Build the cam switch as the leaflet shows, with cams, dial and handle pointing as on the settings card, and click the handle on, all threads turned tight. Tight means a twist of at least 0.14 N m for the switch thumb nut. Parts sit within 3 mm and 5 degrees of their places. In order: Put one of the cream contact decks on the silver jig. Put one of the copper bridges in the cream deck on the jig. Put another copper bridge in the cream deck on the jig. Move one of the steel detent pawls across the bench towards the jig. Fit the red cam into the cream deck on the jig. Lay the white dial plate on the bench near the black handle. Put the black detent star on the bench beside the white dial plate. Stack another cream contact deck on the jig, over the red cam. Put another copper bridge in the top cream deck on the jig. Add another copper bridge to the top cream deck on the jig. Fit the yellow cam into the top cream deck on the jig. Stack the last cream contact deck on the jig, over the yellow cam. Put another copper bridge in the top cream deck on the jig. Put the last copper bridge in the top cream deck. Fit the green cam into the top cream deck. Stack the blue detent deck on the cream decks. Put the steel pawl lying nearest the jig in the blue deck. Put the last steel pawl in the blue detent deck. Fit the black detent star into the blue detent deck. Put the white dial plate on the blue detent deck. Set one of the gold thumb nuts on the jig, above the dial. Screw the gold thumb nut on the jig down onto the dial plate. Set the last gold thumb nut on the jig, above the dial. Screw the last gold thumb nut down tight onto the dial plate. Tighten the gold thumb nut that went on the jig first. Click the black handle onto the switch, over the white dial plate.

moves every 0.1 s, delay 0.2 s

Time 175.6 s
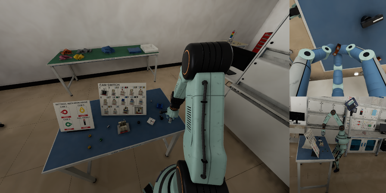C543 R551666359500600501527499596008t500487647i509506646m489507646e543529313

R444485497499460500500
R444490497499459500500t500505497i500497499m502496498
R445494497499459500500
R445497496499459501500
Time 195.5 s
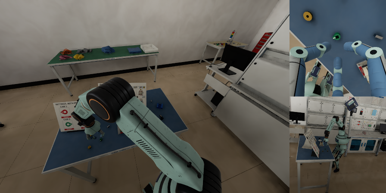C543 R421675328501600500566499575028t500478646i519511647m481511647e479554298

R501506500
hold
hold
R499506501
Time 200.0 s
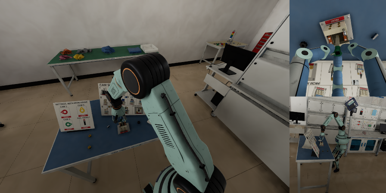C543 R459658352500600500412500548013t500485646i512507646m487507646e504536306

R500501500501500500500
R500502499502500501500
R500503499
R500503500
R500504500
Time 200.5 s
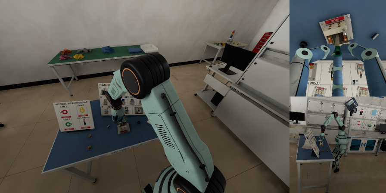C543 R459659352499600502412498548013t500485646i512507646m487507646e504536305

R500504500t500506497i493495497m508495496
R500504500
R500504500
hold
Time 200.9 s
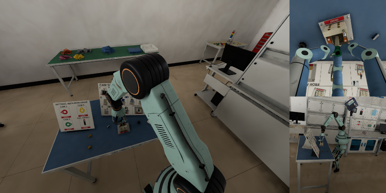C543 R459660352499600502412498548013t500485646i512507646m487507646e503537306

R500501500
hold
hold
R500508500
R500516500
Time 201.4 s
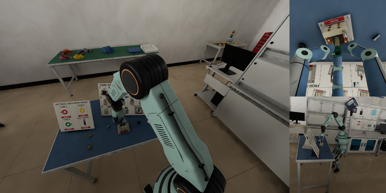C543 R459661352499600502412498548013t500485646i512507647m487507646e503537306

R500520500
R500518500
R500512499
R500505500t500505498i495497497m506496497
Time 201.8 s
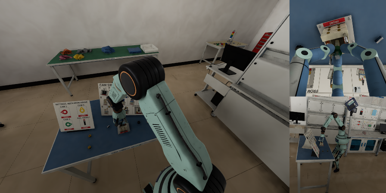C543 R459668352499600502412499548013t500485646i512507647m487507646e500541309

R500501500t500502499i498499499m502499499
Rt500499500i501501500m499501500
Rt500497500i503501500m497502500
Rt500496500i503502500m497502500
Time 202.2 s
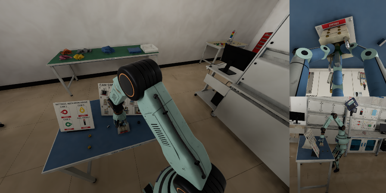C543 R459670352499600502412498548015t500484646i513507647m486507647e500542309

hold
Rt500499500i503502500m498501500
Ri502501500
Rt500499500
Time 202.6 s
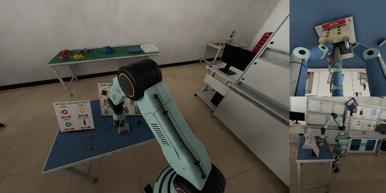C543 R459670352499600502412498548022t500481646i516509647m483509647e500542309

R500496500t500499500
R500493500
R500495500
hold
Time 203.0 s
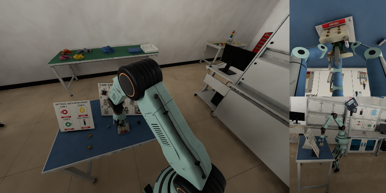C543 R459668352499600502412498548024t500480646i517510647m483509647e500541309

hold
R500485500
R500469500
R502460499500501500500
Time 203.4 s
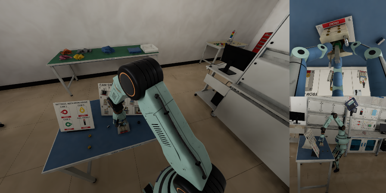C543 R460666352499600502412498548024t500480646i517510647m483509647e502539307

R508461501500503500500t500494500i505503500m494504500
R530473508500511500500t500482500i516509500m484510500
R551490514499520500500t500471500i525515500m475515500
R561498520499526500500m478512500
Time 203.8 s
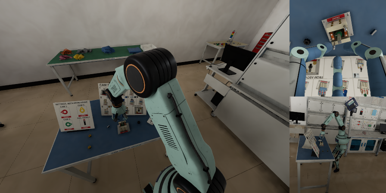C543 R465650354499600503416498555035t500474646i522512647m478513647e510531302

R562500523499529500500
R559500526500532500500
R557500530500534499500
R556500534499536499500
